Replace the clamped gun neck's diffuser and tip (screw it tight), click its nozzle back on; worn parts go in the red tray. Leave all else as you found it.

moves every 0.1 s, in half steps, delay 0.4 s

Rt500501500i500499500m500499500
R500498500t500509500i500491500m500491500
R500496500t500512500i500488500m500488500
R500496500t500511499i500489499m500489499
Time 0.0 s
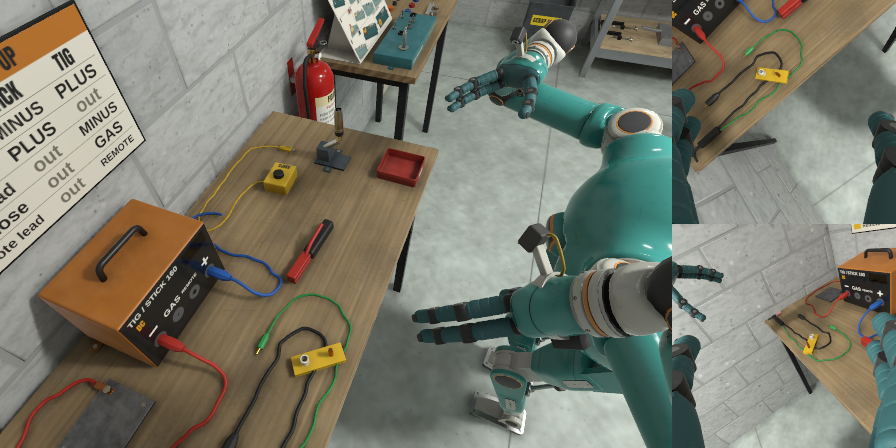C552 R565609406429516432439533572126t500425646i512574647m488574647e611658494 L539615307452579537585532542126t500575645i512426647m488426647e595629253

Rt500508499i500490499m500490499
Rt500506500i500489500m500489500
Rt500506500i500488500m500488500
Rt500506500i500488500m500488500
Rt500507500i500488500m500488500
R500496500t500508500i500488500m500488500 L500498500
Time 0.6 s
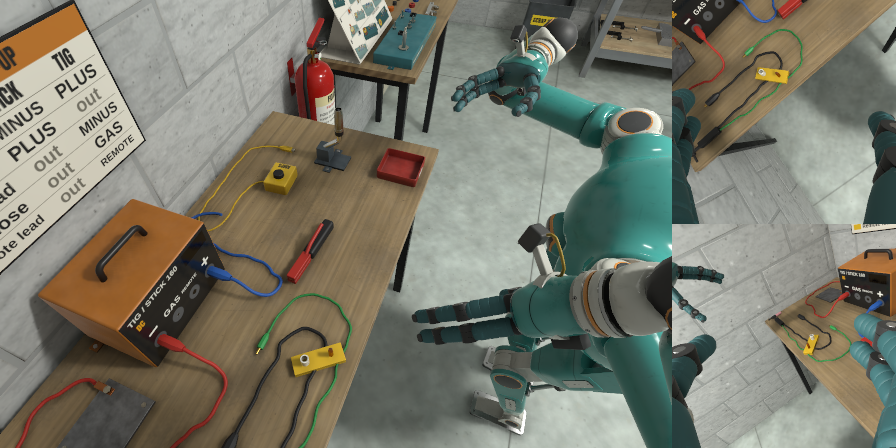C552 R565609406429516432439533572105t500438646i512560647m488560647e611657493 L539615307452579537585532542126t500575645i512426647m488426647e595629253

R503484497t500509500i500488500m500488500e514474509 L503484497e524478499
R506466497501500501500t500509500i500489500m500489500e528448514 L506466497501500501500e541452496
R507452499t500509500i500495500m500495500e535438513 L506454497e542438495
R503456500t500509500i500496500m500496500e535442510 L503456500e537436495
R496472501t500512500e532460507 L496470501e528446495
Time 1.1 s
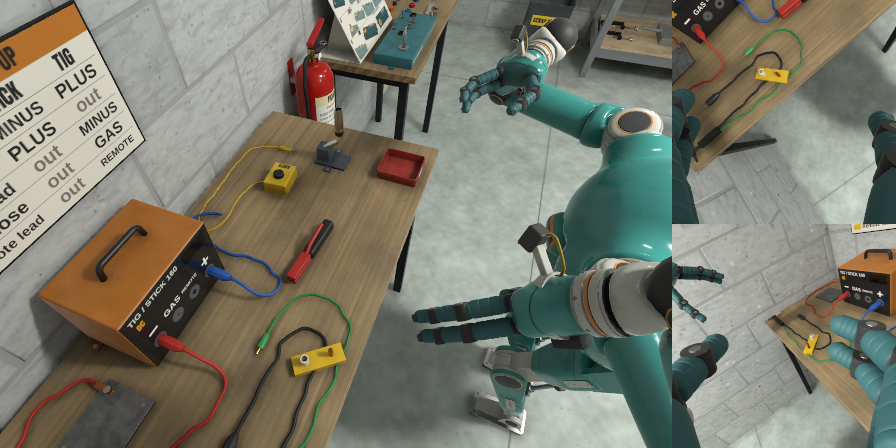C552 R565609406429516432439533572075t500449646i512541647m488541647e611657493 L539615307452579537585532542126t500575645i512426647m488426647e595629253

R491490503499500499500t500505499i500494499m500494499e524480507 L491488503499500499500e520462497
R493504504t500501500i500499500m500499500 L494502503e511484500
Rt500504500i500497500m500497500 Le503498503
R501498499500500500500t500518496i500489497m500489497
Rt500503500i500501500m500501500
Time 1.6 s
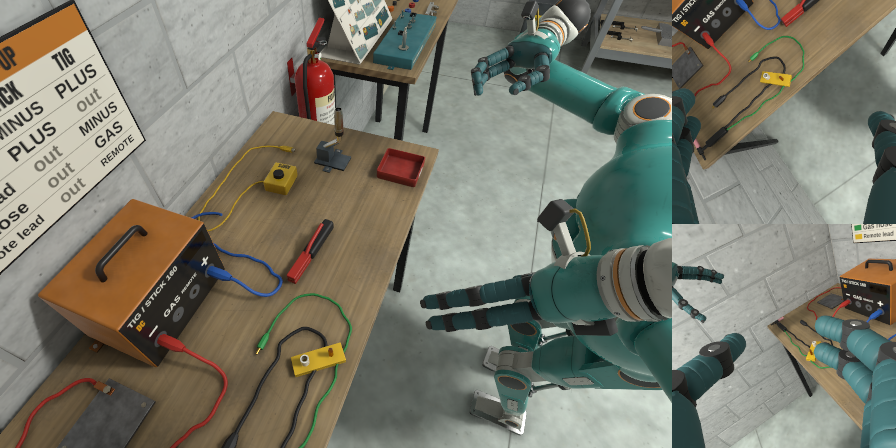C552 R566598406429516432438531572050t500463646i512531647m488531647e619642496 L539605307451579538585532542126t500575645i512426647m488426647e605614251

hold
B501501500
B504505499
L497500500 B508509498
B512514498
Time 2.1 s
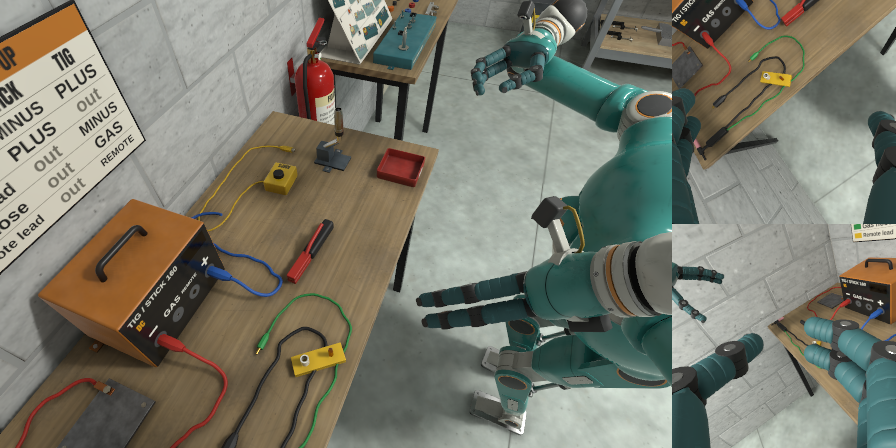C552 R565599406429516432439533572030t500476644i512523645m488523645e620642497 L539605307452579537585532542126t500575645i512426647m488426647e606612252

B516518497
R497500500 B519522496
B522525496
B525528496
B528531495
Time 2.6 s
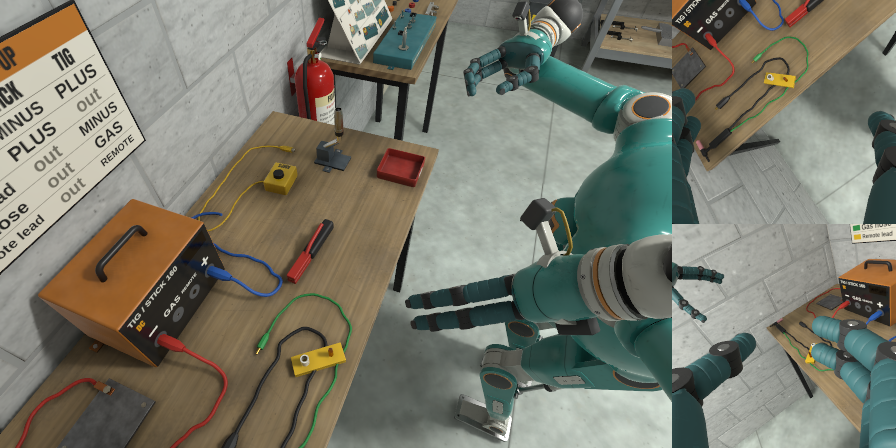C552 R561599405428516432439533572043t500469645i512529646m488529646e617642495 L534605306452579537585532542126t500575645i512426647m488426647e601612250

B530533494
B531535494
B532537494
B533538494
B534538494
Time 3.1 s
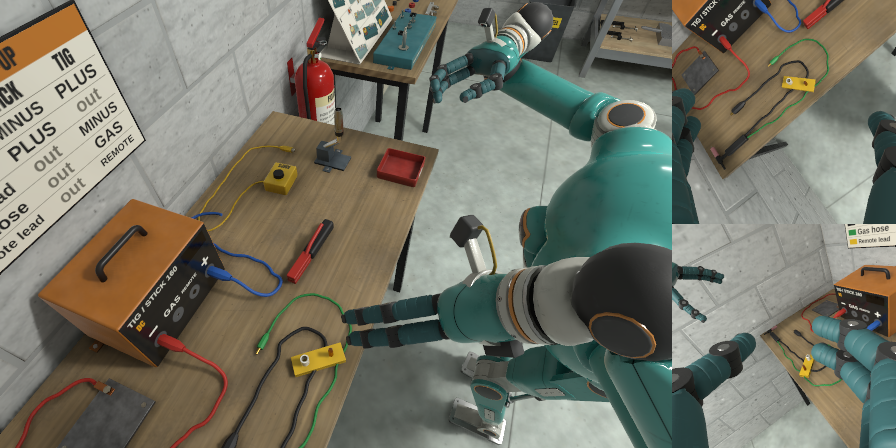C552 R544598400427516433440533573043t500469645i512529646m488529646e601642489 L516605302452579538586532540126t500575645i512426647m488426647e582612244

B534537494
B533537493
B531536494
B530534494
B529532495
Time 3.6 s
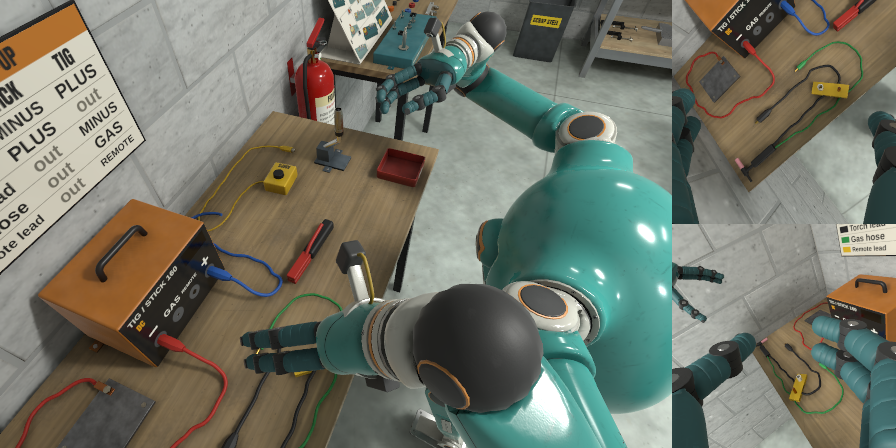C552 R522598394426516435442533574043t500469645i512529646m488529646e579642481 L492605296453579539586532539126t500575645i512426647m488426647e554612237

B526529495
B523527496
B521523496
B518519497
B514516497
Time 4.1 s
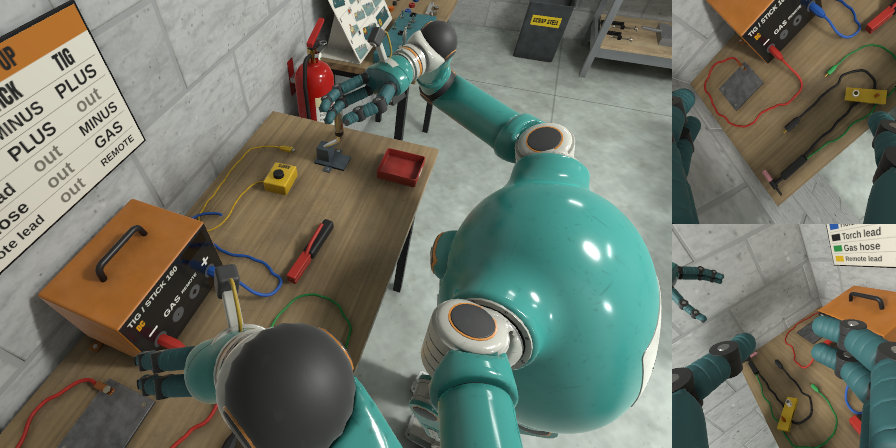C552 R498598388424516437443533576043t500469645i512529646m488529646e558642474 L465605291454579540587532537126t500575645i512426647m488426647e527612231

B510512498
B506507499
hold
hold
hold
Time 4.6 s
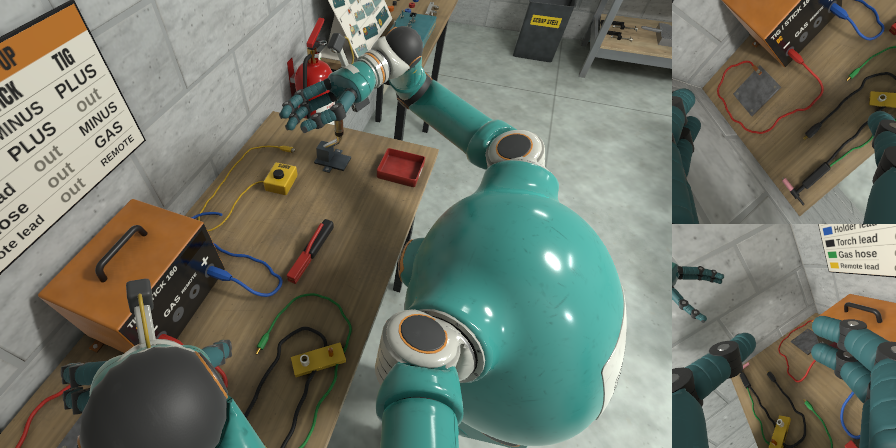C552 R480599385424516438445533577043t500469645i512529646m488529646e544642470 L447605288455579541588532535126t500575645i512426647m488426647e510612227

hold
hold
hold
hold
hold
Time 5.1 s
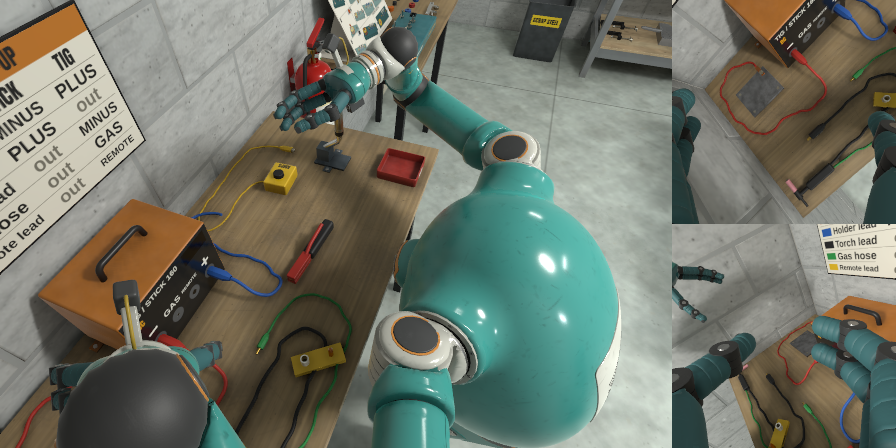C552 R479598384423516438445533577043t500469645i512529646m488529646e542642470 L445605287455579541588532535126t500575645i512426647m488426647e508612226

R499504504501502499500
R489516520503508494500
R474540551507522484500
R464568589512536472500
R464592628514552463500
R475608665517564458500
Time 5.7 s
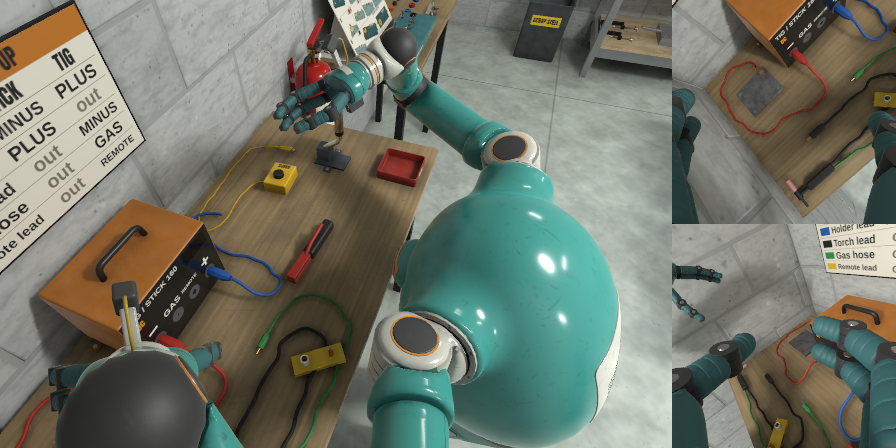C552 R479599385423517439446532578043t500469645i512529646m488529646e542642470 L445605287455579541588532535126t500575645i512426647m488426647e508612226

R497614694519574453500
R528612708519580451500
R558600707519582453500
R579580689517578458500
R592562665516572462500
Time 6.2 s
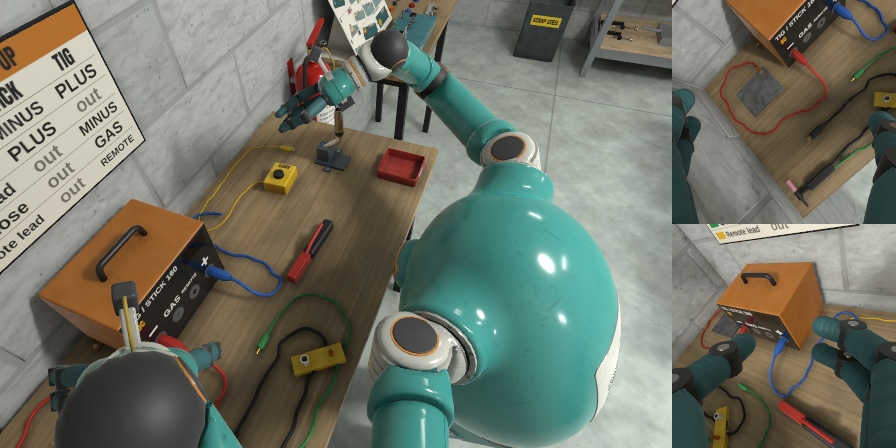C552 R471619413414543473487533593043t500469645i512529646m488529646e556640476 L445605287455579541588532535126t500575645i512426647m488426647e508612226

R587540625514558472500
R567524582510540482500
R538512544506522489500
R514504514
R501500501
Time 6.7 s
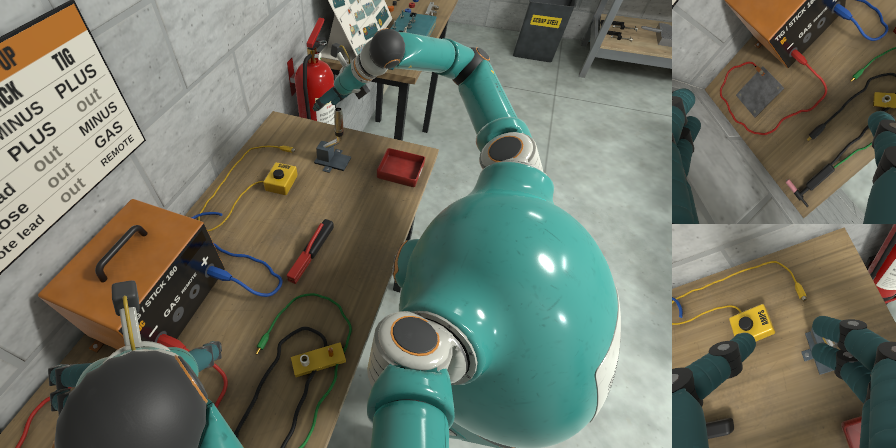C552 R492645469446575539566507575043t500469645i512529646m488529646e579634481 L445605287455579541588532535126t500575645i512426647m488426647e508612226

hold
hold
R494508506490500490500t500501500
R487518513478500480500t500510498i500493499m500493499
R484524515470500473500t500503500i500497500m500497500e466488497
R486526514469500472500t500511497i500491498m500491498e470478496
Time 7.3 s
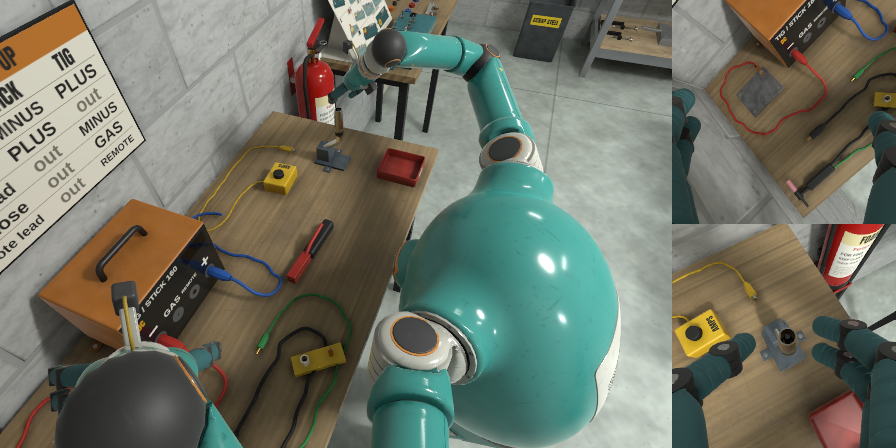C552 R499648478458577549576500565043t500469645i512529646m488529646e585632481 L445605287455579541588532535126t500575645i512426647m488426647e508612226

R490526513469500472500t500523491i500481494m500481494e469476494
R493530510468500470500t500498501i500501501m500501501e465478493
R493532507468500470500e463480491
R494536506469500472500e463486491
R497542503476500479500e475494494
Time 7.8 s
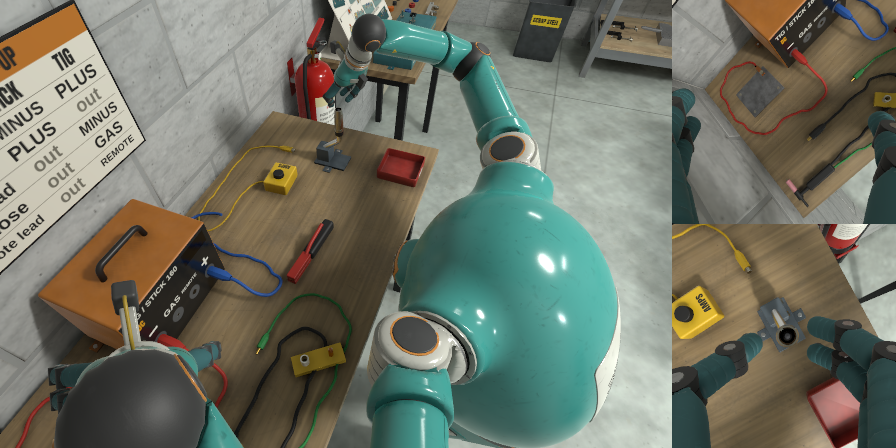C552 R497653480473591531576500565032t500476644i512525646m488525646e578631480 L445605287455579541588532535126t500575645i512426647m488426647e508612226

R499548501483502486500
R500540500
R500532500499500499500t500499500
R501516501
R500506500
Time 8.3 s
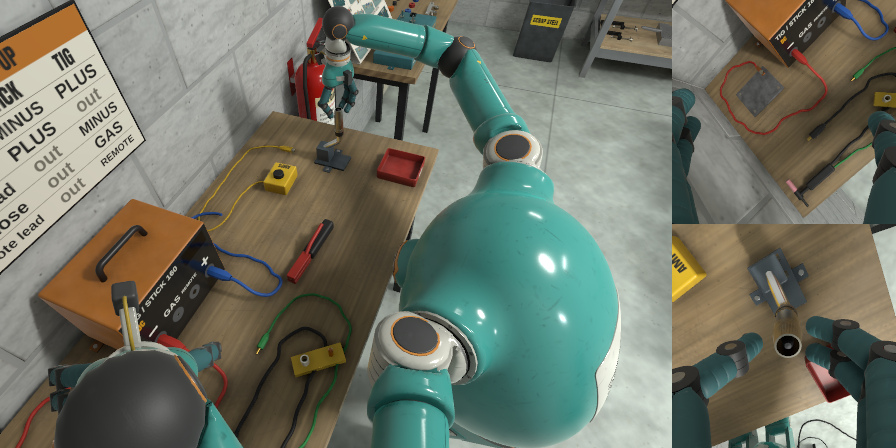C552 R496663481497600503576500565033t500475645i512525647m488525647e568627478 L445605287455579541588532535126t500575645i512426647m488426647e508612226

hold
hold
hold
R499500501t500504500i500496500m500496500
Ri500495500m500495500
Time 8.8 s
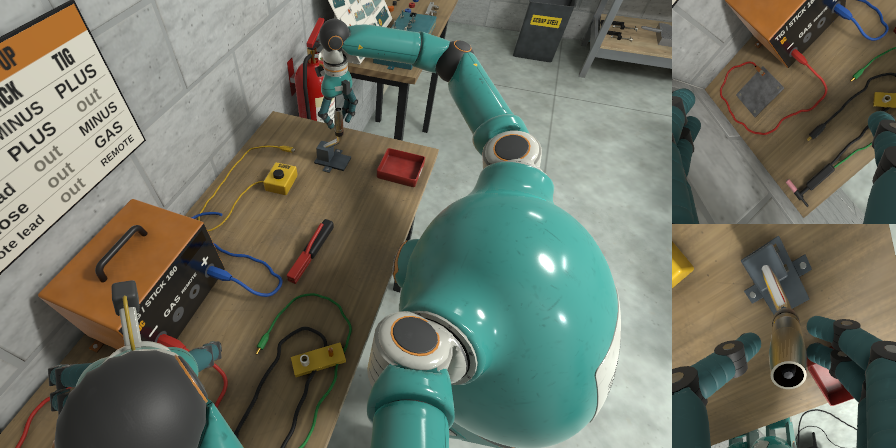C552 R496670481500600500576500565035t500473645i512525647m488525647e568629479 L445605287455579541588532535126t500575645i512426647m488426647e508612226

Rt500504500i500495500m500495500
Rt500504500i500495500m500495500
Rt500504500i500495500m500495500
Rt500504500i500495500m500495500
Rt500504500i500495500m500500499
R499500499t500504500i500499499m500501499
Rt500507498i500494498m500492498
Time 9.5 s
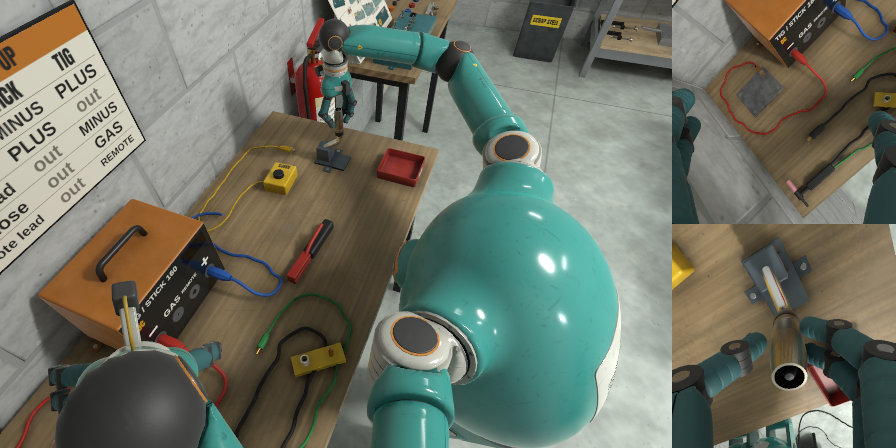C552 R496670482500600500576500565023t500479645i512519647m488520647e568629479 L445605287455579541588532535126t500575645i512426647m488426647e508612226

Rt500520491i500482493m500480493
Rt500527485i500476489m500474489
R500494500t500528484i500476488m500474488
R499486499t500529483i500475488m500473488
R499466499t500531481i500474487m500472487
R499442499t500534478i500471485m500469485
R499414499t500534477i500470484m500468483e490446487
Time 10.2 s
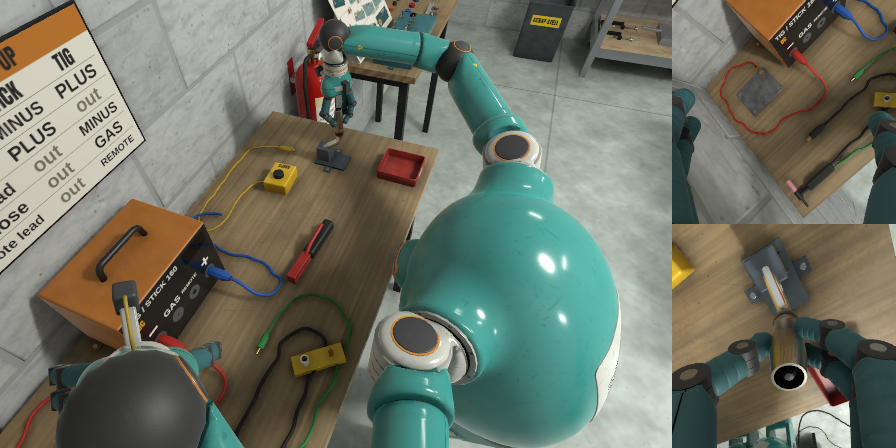C552 R496670482500600500576500565015t500484645i512515646m488517646e568629479 L445605287455579541588532535126t500575645i512426647m488426647e508612226

R500404494499502499500e487426482
R499406467500514500500t500533479e492424477 Le500502500
R498430435501526499500e494438477
R496468408501532499500e494458483
R495510395500532500500e494482491
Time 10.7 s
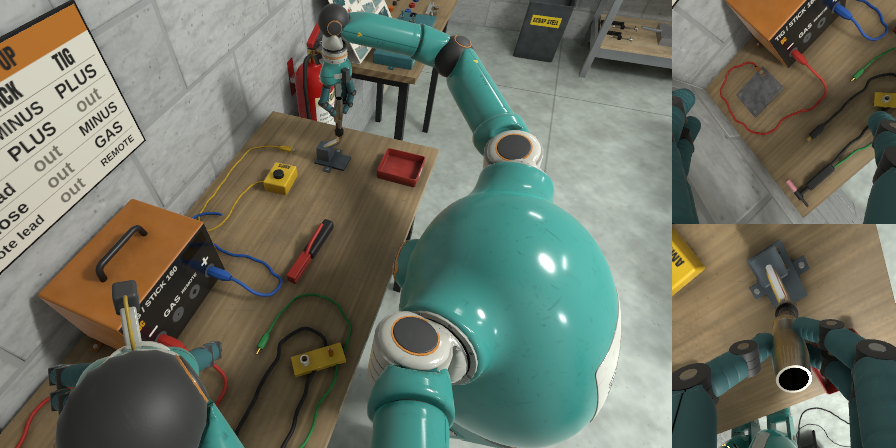C552 R496659481500600500576500565013t500485644i512514646m488517647e566623477 L445605287455579541588532535126t500575645i512426647m488426647e508612226

R496552405500532500500
R498580426499532501500
R500606458497534500500
R500614483497534500500
R499618496499532499500
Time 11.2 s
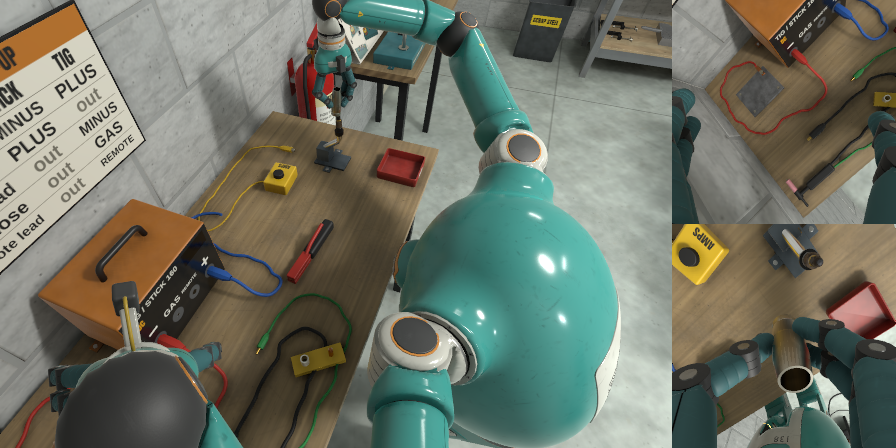C552 R494645463500600501588500547013t500486644i512514646m488517647e564610473 L445605287455579541588532535126t500575645i512426647m488426647e507612226

R499616499500532500500
R501610499499530501500
R501598499499526501500
R500574500500518500500
R500548500501510501500
